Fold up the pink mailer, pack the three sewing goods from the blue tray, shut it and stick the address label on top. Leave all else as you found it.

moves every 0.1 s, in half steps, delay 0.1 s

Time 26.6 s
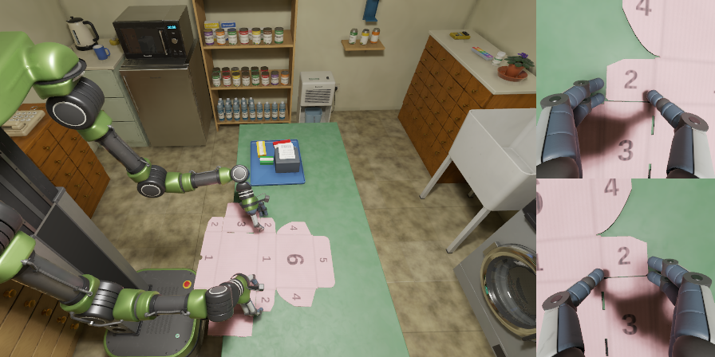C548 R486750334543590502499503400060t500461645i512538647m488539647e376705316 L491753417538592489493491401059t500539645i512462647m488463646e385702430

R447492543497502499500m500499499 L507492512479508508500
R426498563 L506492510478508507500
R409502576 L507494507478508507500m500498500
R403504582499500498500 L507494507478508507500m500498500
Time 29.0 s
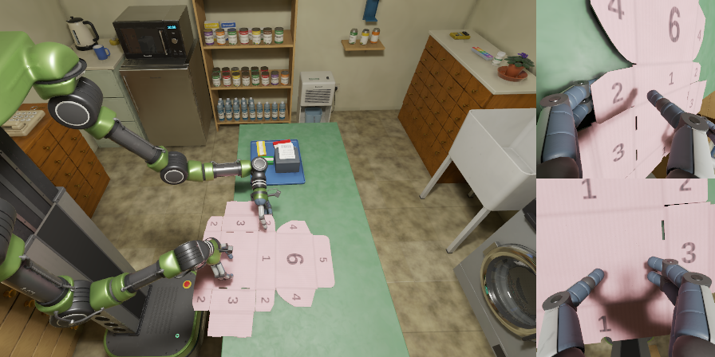C548 R464747361539592495497496400060t500461645i512538647m488538647e361706317 L495749412520581445483447417060t500539645i512462647m488462647e405693438

R546518487
R533532493498500501500
R519540497 Li500501499
R511538498 L498494497
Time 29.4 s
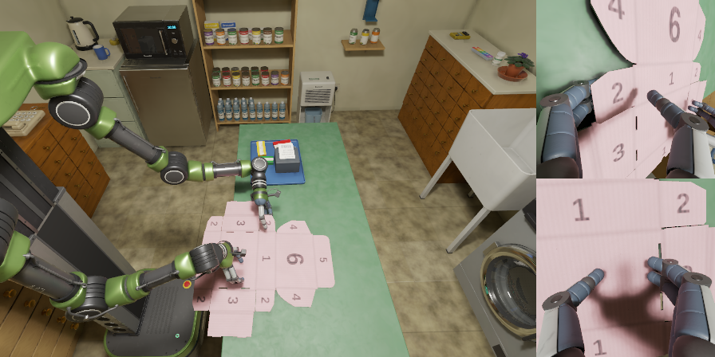C548 R471752359537593494497494400060t500461645i512538647m488538647e367706319 L495749412520581445483447417060t500539645i512462647m488462647e405693438

R503528498 L497470483
L497444464
R499516498 L497436446i500501500
Rt500499501m500499500 L499444430
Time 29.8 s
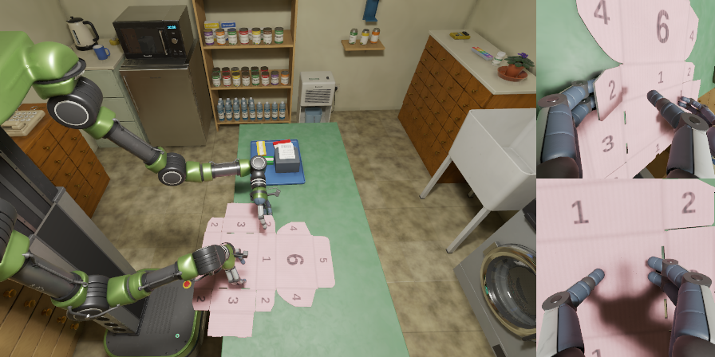C548 R471754360538592494497494400060t500462645i512538647m488539646e368706320 L495742407520581445483448417060t500539645i512461646m488462647e403695436

L497464417
L499484411
Rt500498501 L496508411i500503500
Rm500498501 L496530418i500502500
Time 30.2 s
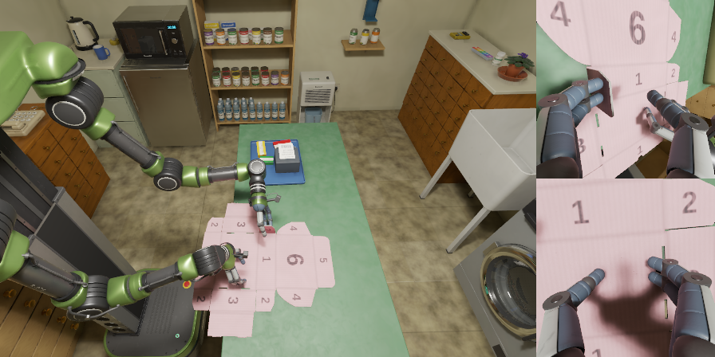C548 R471754360538592494497495400060t500462645i512538647m488539646e368706319 L494739393520581445483448416061t500539645i512462646m488460647e401696431

L497546431i500500501m500502500
L498550447i500499500
Rt500498501m500497501 L499538468m500502500
Rt500497501 L498514489m500502500
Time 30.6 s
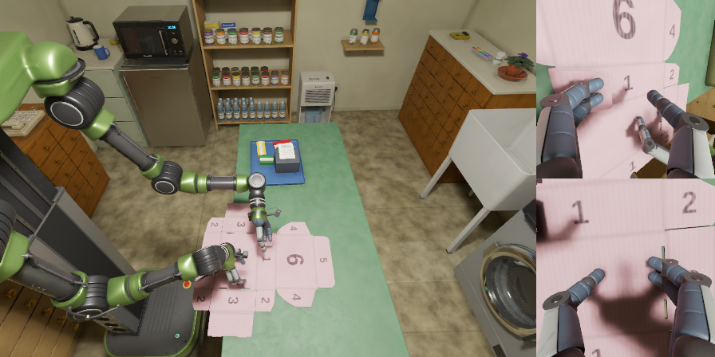C548 R471754360538593494497495400060t500462645i512538647m488539646e368706320 L494746383520581445483448417060t500539645i512462647m488462647e401696427

L497472521
L494436551
Rm500497501 L493416568
Rt500497501 L490418570
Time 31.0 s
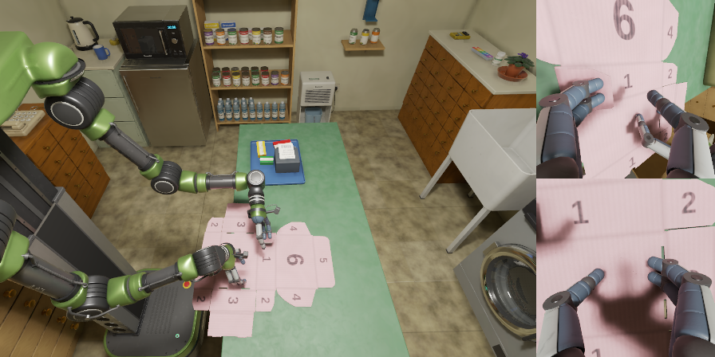C548 R471753359538593494497495400060t500461645i512538647m488538646e368706319 L493738389521581445483448417059t500539645i512462646m488463647e399697429

L480434562500500500500m500499500
L469452552501500497500
Rm500497501 L450474545501500494500
L433490544503500493500
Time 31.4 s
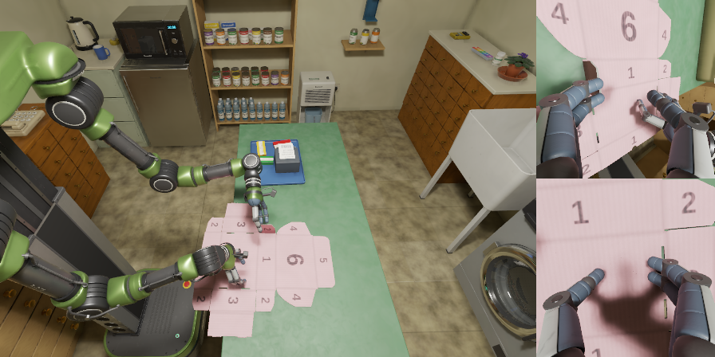C548 R471753360537593494497495400060t500461645i512538647m488538646e368706319 L489729399522581445482448416060t500539645i512462646m488463647e394699432

L410506545504498491500
Rt500497501 L396514549503498489500
L385518551503498486500
Rm500497501 L381518551503500486500
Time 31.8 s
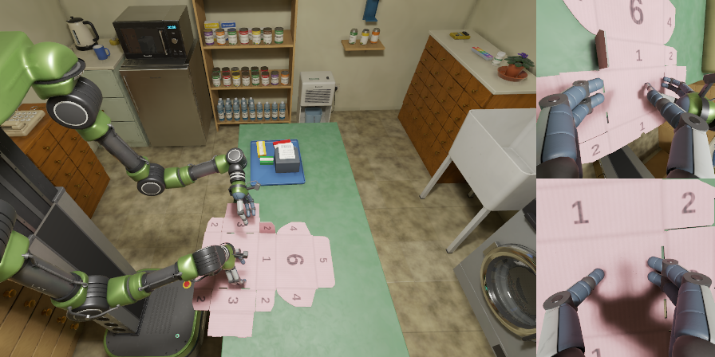C548 R471753360538593494497495400060t500461646i512538647m488538647e368706320 L472730407528580447480451415060t500539645i512462646m488463647e377704432

L379518552504500488500
Rt500496501 L381520551504498488500
L389526549505498490500
L400536544504500491500
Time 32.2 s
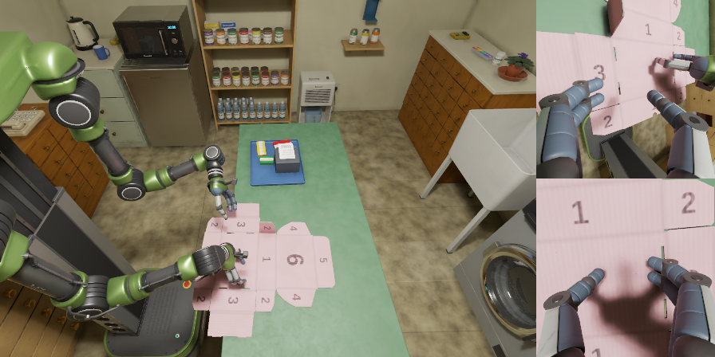C548 R471753359538592494497495400060t500461646i512538647m488538647e368706320 L452734416535579449477455414060t500539645i512462646m488463647e357706427

L414552540
Rm500497501 L430568535501500497500
L448578526
L466582517
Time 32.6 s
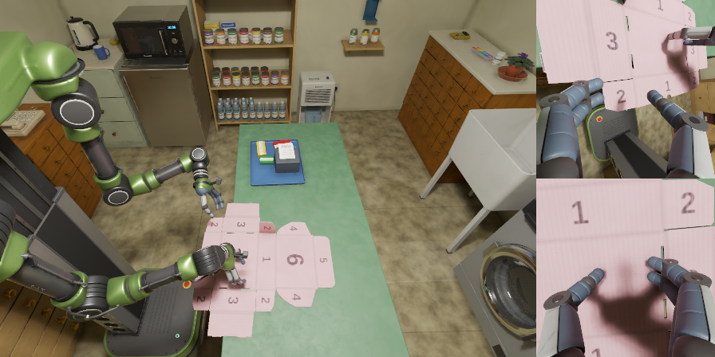C548 R471753359538592494497495400060t500461646i512538647m488538647e368706319 L439744422537578450476456413060t500539645i512462646m488463647e348706421

L481582507
Rt500496500 L492578498
L498552478
L499524458
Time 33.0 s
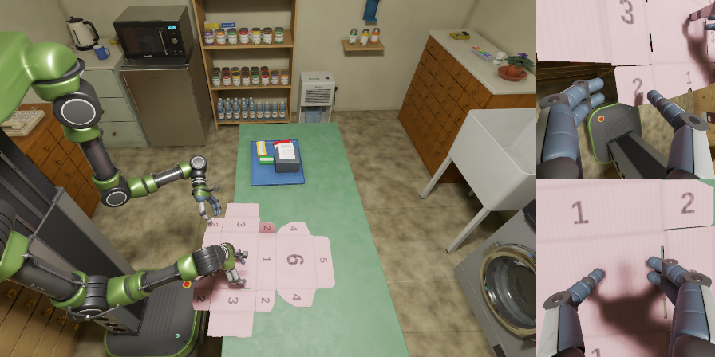C548 R471753359538592494497494400060t500461646i512538647m488538647e368706320 L436757421537578450476456413060t500539645i512462646m488463647e348706421

L500496448
L500478451
L499452461497502499500
Rm500498500 L499428468496504500500
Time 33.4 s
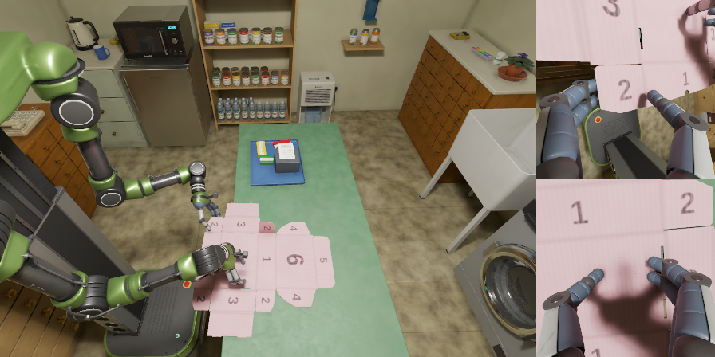C548 R471753359538592494497494400060t500461645i512538647m488538647e368706320 L436754414537578450476456413060t500539645i512461646m488463647e343705420

L499414461491504501500
L498418444491504501500i500502500
L497436424491504501500
L496460411
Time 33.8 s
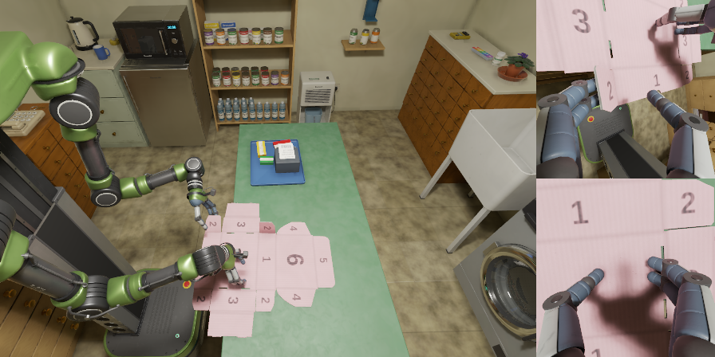C548 R471753359538592494497495400060t500461645i512538647m488538646e368706320 L435741405535576446474453416060t500539645i512460646m488463647e340704420

L496492403i500503500
L496520403
L497544417i500501500
L497556436
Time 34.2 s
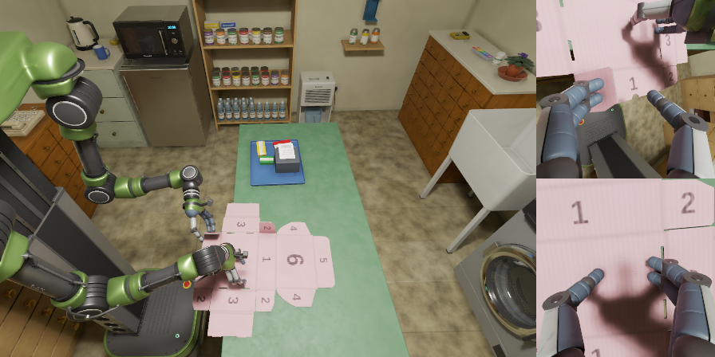C548 R471753359538592494497495400060t500461645i512538647m488538646e368706320 L435742389535576445474452416060t500539645i512463646m488461647e335704424

L499544461i500499500m500502500
Rt500497501 L500526481m500502500
Rm500498501
hold
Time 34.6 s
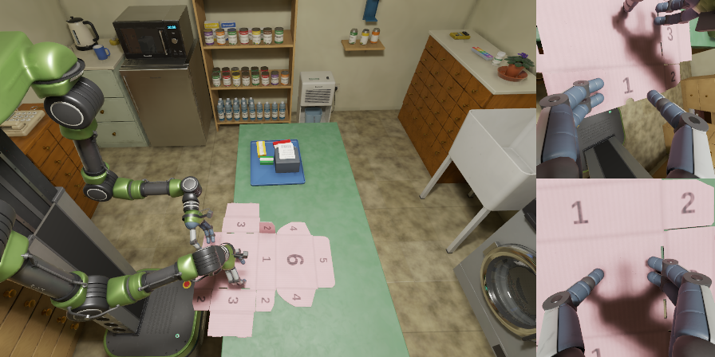C548 R471753359538592494497495400060t500461645i512538647m488538646e368706320 L435747384535576445474451417059t500539645i512462646m488462647e334704426

hold
R500490496 L502462518502498499500
R500466493503500501500 L503426536506496499500
R502454480510498501500 L504408545509494499500
